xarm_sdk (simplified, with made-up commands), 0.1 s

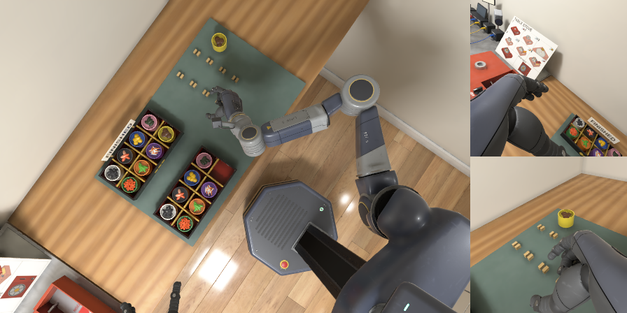R 630 -212 95, 58 27 -77, 43 -90 1, 41, tips 15 8 124, 15 85 125, 6 43 74, -10 41 66, -21 40 59. L 435 245 412, 66 -45 -60, -53 -84 4, 96, tips 15 12 123, 21 -106 124, 4 -106 125, -13 -107 122, -28 -104 102. Camera 450 -70 1060, 2 -5 -100, -82 -57 1
right.set_servo_cartesian([630.4, -211.7, 95.2, 179.6, -39.9, 25.8])
right.set_gripper_position(361)
right.move_thumb(15.3, 8.3, 124.4)
right.move_index(15.1, 84.7, 125.3)
right.move_middle(6.5, 43.3, 74.0)
right.move_ring(-9.9, 40.9, 65.7)
right.move_little(-21.3, 39.5, 58.6)
left.set_servo_cartesian([435.5, 245.5, 411.8, 176.1, -53.1, -29.2])
left.set_gripper_position(850)
left.move_thumb(15.0, 12.0, 123.1)
left.move_index(21.1, -105.7, 124.2)
left.move_middle(4.0, -106.2, 125.3)
left.move_ring(-12.6, -106.9, 121.5)
left.move_little(-28.2, -104.4, 102.2)

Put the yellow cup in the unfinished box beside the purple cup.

right.set_servo_cartesian([654.3, -256.5, 95.3, 179.4, -40.4, 19.9])
right.set_gripper_position(365)
right.move_thumb(15.3, 8.1, 124.4)
right.move_index(15.1, 84.9, 125.3)
right.move_middle(6.5, 43.6, 73.5)
right.move_ring(-9.9, 40.0, 66.0)
right.move_little(-20.7, 39.6, 59.0)
left.set_servo_cartesian([435.6, 245.5, 411.8, 176.0, -53.1, -29.0])
